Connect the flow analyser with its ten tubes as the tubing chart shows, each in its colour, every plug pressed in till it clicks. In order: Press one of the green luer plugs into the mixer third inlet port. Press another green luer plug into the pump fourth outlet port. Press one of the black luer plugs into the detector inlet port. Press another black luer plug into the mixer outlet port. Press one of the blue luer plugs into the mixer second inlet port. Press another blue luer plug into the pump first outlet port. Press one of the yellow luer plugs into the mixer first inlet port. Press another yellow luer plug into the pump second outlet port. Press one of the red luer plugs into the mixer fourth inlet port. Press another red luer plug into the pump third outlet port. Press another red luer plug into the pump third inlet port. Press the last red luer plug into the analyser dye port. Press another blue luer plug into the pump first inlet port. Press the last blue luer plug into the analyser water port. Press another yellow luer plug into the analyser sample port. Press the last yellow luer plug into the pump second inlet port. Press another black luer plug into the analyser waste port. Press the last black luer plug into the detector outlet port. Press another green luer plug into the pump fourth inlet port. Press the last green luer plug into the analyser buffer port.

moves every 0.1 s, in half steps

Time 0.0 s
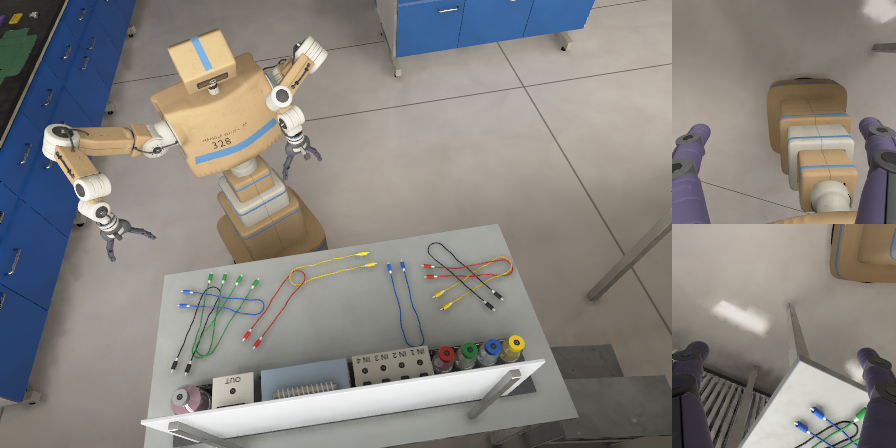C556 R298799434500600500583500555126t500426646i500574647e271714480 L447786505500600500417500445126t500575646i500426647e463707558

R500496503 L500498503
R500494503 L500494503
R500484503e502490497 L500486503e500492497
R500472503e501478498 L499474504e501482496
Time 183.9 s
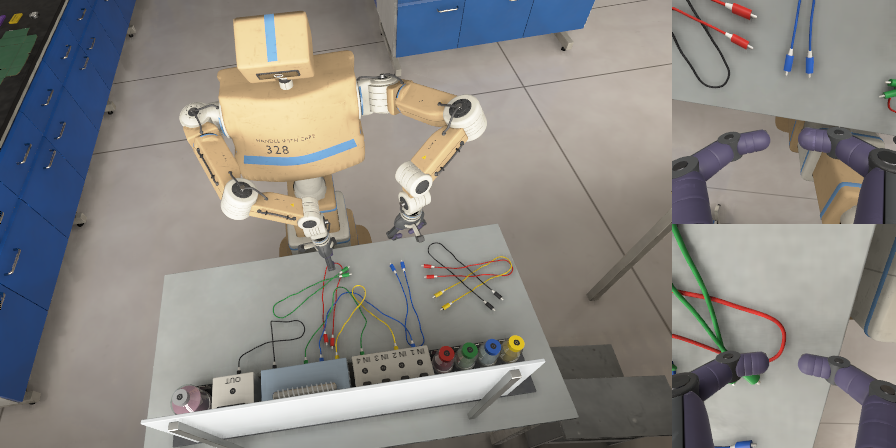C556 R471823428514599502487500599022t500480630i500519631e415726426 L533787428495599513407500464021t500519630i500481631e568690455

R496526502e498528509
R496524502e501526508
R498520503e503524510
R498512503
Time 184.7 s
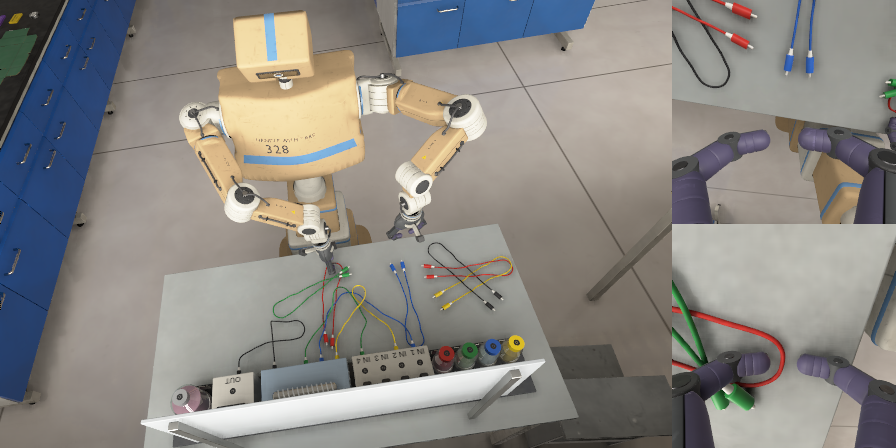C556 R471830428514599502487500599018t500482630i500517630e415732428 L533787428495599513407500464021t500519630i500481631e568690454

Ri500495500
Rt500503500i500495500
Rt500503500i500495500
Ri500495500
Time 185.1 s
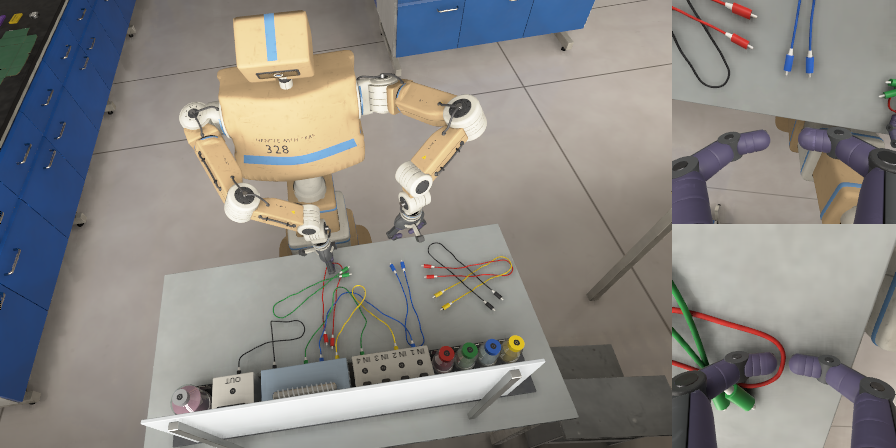C556 R471830428514599502487500599007t500487630i500511630e415732428 L533787428495599513407500464021t500519630i500481631e568690454

Rt500503500i500495500
Rt500504500i500495500
Ri500495500
Rt500504500i500495500
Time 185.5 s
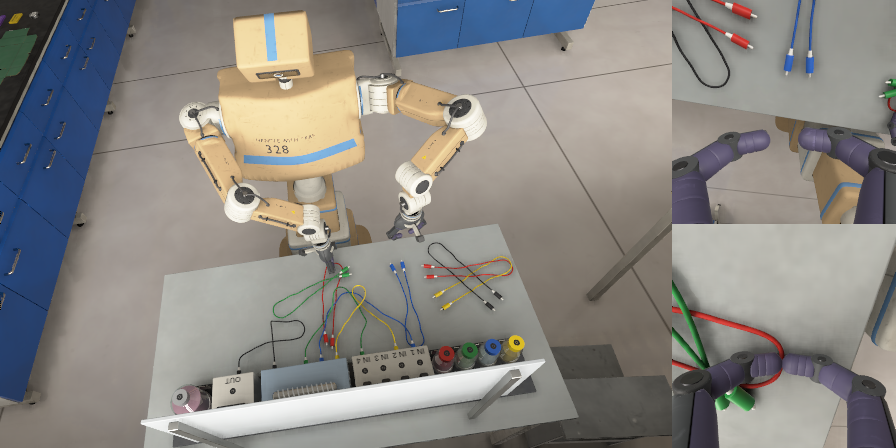C556 R471830428514599502487500599000t500491630i500506631e415732428 L533787428495599513407500464021t500519630i500481631e568690454

Rt500504500i500495500
Rt500504500i500495500
Rt500501499i500497498
Rt500505497i500492495
R499500502t500508495i500487492
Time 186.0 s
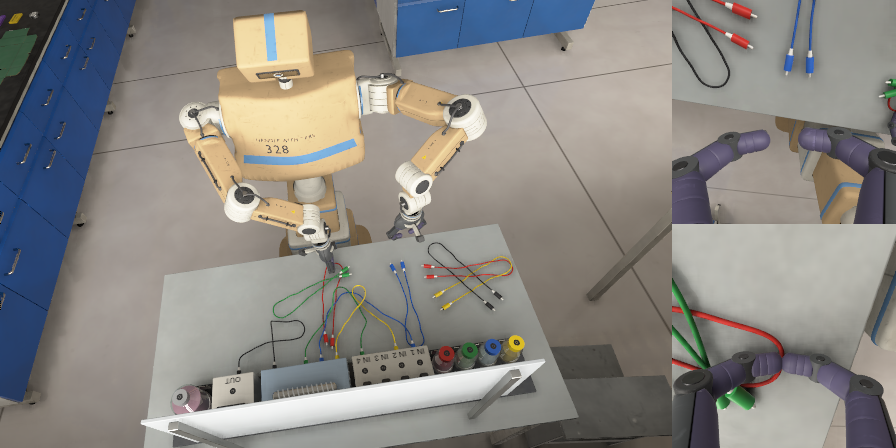C556 R471830428514599502487500599000t500491631i500505631e415732428 L533787428495599513407500464021t500519630i500481631e568690454

Rt500509494i500486491
hold
hold
hold
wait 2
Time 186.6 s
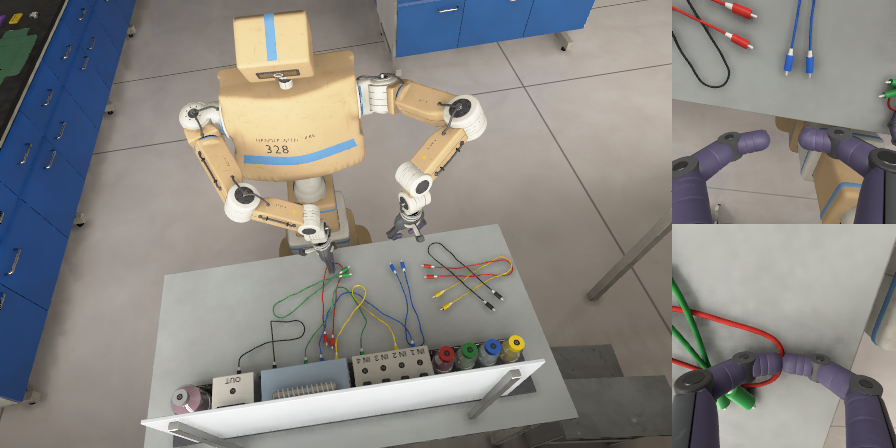C556 R471830428514599502487500599000t500491630i500505631e415732428 L533787428495599513407500464021t500519630i500481631e568690454

hold
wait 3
R498490503
R498482503
R497472500
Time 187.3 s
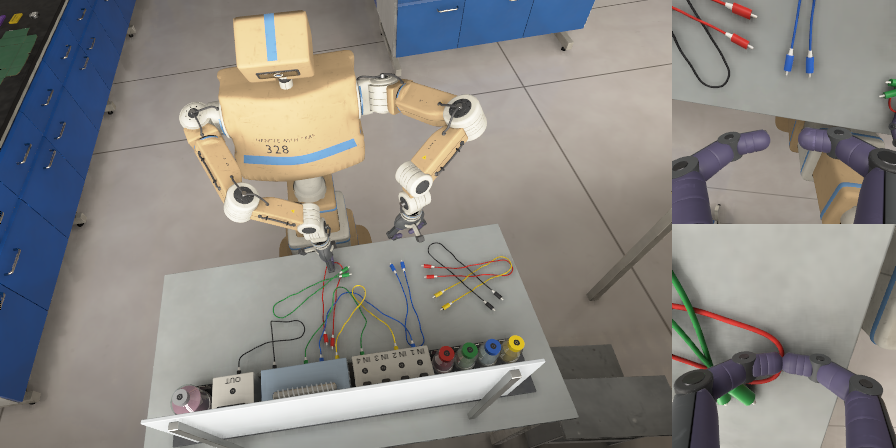C556 R471828428514599502487500599000t500491631i500505631e415731427 L533787428495599513407500464021t500519630i500481631e568690454

R499464502t500506496i500490494
R499456502t500504497i500493496
R498454503
R496470502
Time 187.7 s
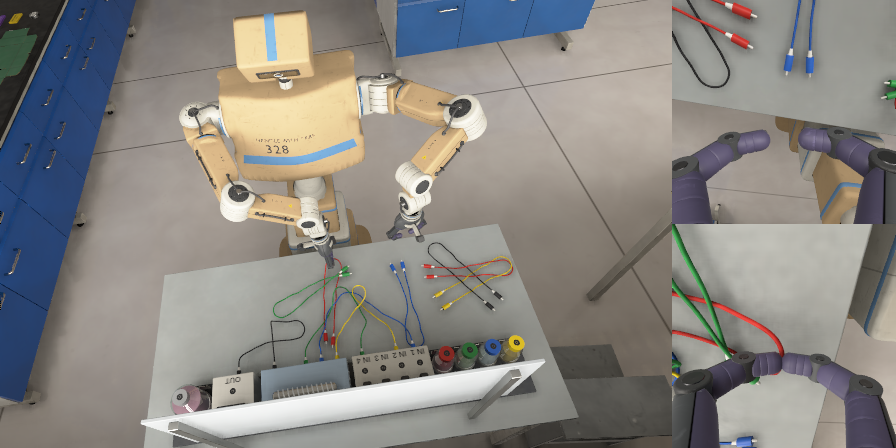C556 R471820428514599502487500599000t500491631i500505631e413726425 L533787428495599513407500464021t500519630i500481631e568690454

R498488503
hold
hold
R475500506500496500500
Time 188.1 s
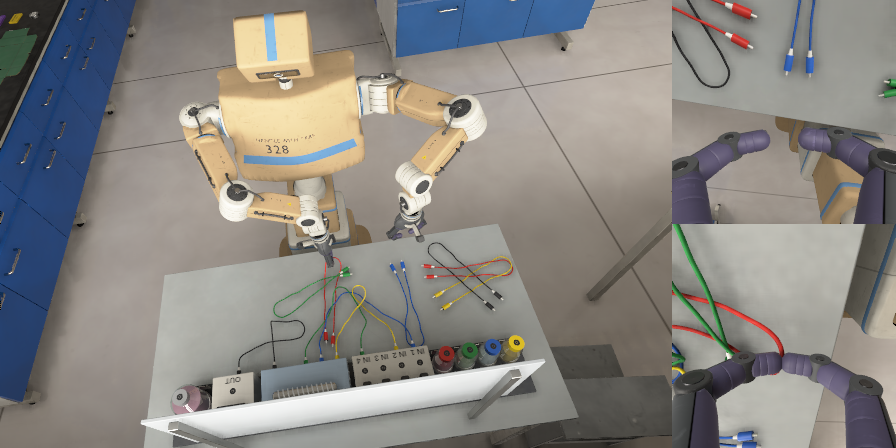C556 R471819428514599502487500599000t500491631i500505631e413725425 L533787428495599513407500464021t500519630i500481631e568690454

R448504510500492500500
R434506512500492500500
R432506512499490502500
R434504512499488502500
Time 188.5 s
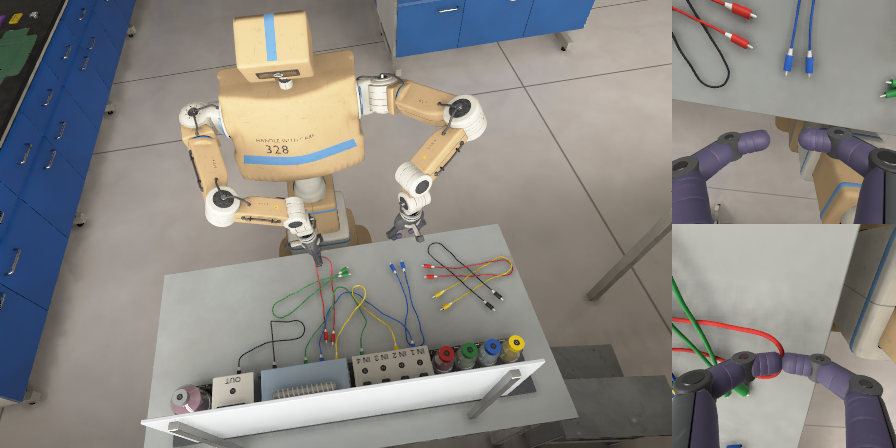C556 R459820430513599502481501598000t500491631i500505631e402726420 L533787428495599513407500464021t500519630i500481631e568690454

R433504510500486500500
R431504509502486501500
R427502508500484503500
R424500506500482503500
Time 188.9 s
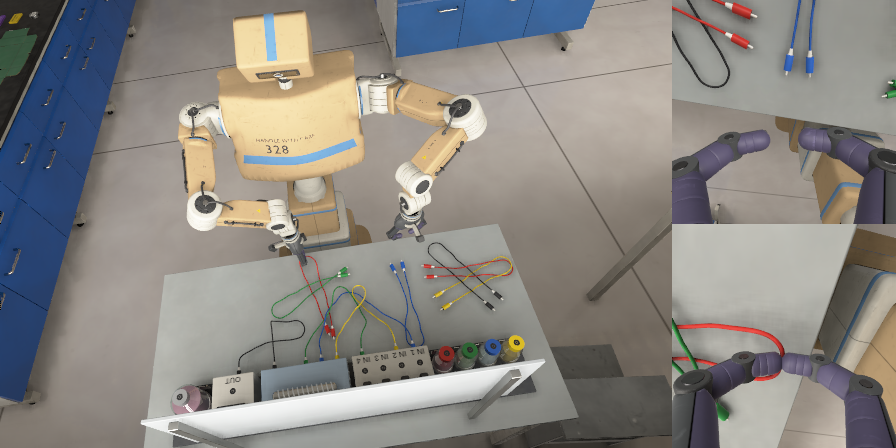C556 R444821431512599503470501595000t500491631i500505631e390726417 L533787428495599513407500464021t500519630i500481631e568690455

R422500504500480500500e437486493
R422498504500480500500
R422494504502480501500
R425486501500478503500
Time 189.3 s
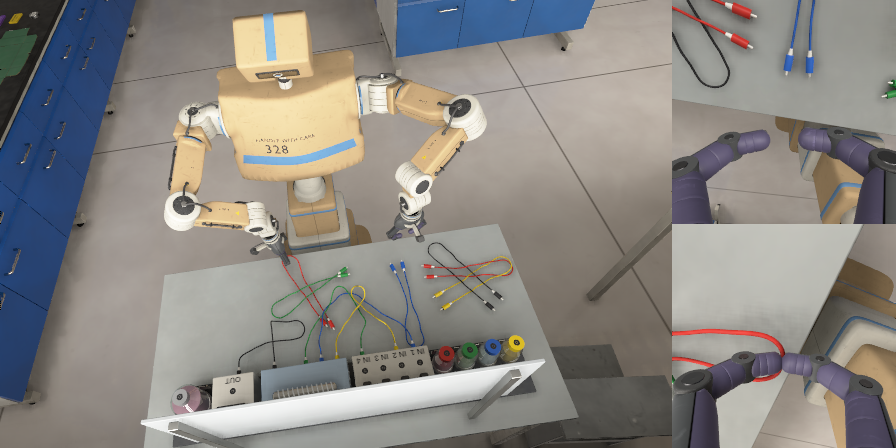C556 R428821432511599505456501590000t500491631i500505631e375723416 L533787428495599513407500464021t500519630i500481631e568690455

R428472497499478502500
R439454490502476501500
R447436486502474501500
R460424483502472501500t500505497i500492495
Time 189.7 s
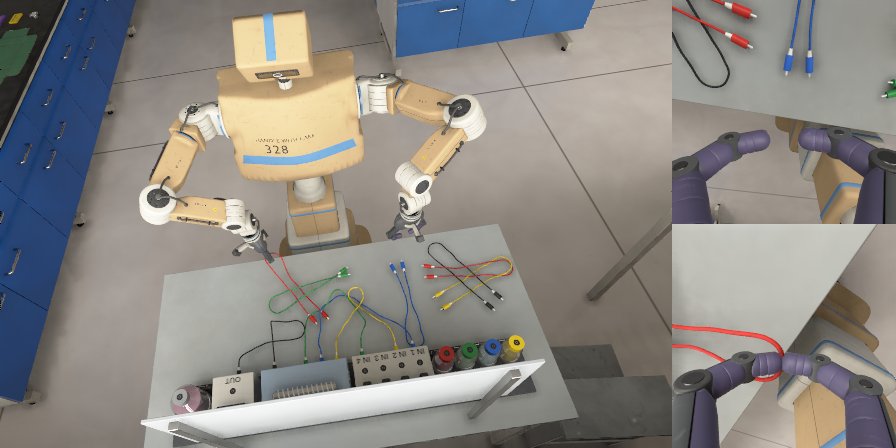C556 R414812429510599506441501580000t500491631i500505631e362713417 L533787428495599513407500464021t500519630i500481631e568690455

R471420482502472501500t500506496i500491494
R475414480502472501500t500507496i500490494
R476414478502472501500i500489493e480430515
R481416479502474501500t500508495i500487492e485432516
